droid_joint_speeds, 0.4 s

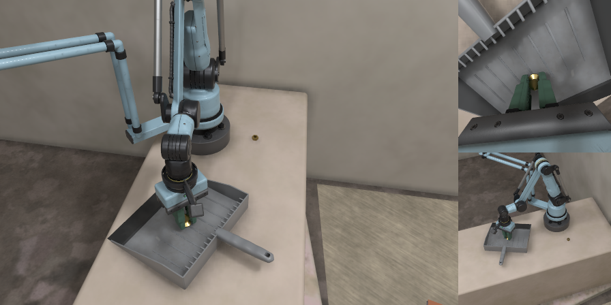R joints 39 17 147 0 90 -39, 242 -196 26, 0 0 -100, 0 -100 0, 18. Camera 686 -396 670, -60 43 -68, 58 82 0

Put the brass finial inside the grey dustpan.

[0.00, 0.06, 0.06, 0.00, 0.00, 0.00, 1.00]
